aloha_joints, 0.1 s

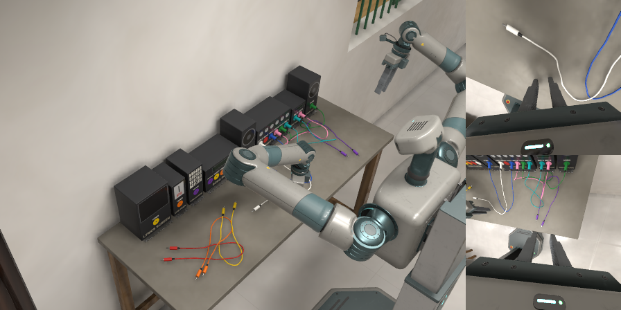R joints 128 81 -92 107 -63 108 -144, 441 -475 313, 10 25 -96, 0 -97 -25, 35. L joints 104 17 -113 121 -90 70 -43, 470 31 24, 5 4 -100, 58 -82 0, 27. Torso joints 627. Base. Camera -281 1228 1580, 48 -54 -69, -73 -68 2
[1.823, 0.293, -1.973, 2.111, -1.575, 1.215, -0.748, 0.21, 2.226, 1.406, -1.612, 1.868, -1.096, 1.887, -2.512, 0.27, 0.627, 0.000, 0.000, 0.000]

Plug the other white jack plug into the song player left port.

[1.862, 0.307, -1.946, 2.112, -1.528, 1.240, -0.773, 0.24, 2.226, 1.406, -1.612, 1.868, -1.096, 1.887, -2.512, 0.27, 0.627, 0.000, 0.000, 0.000]
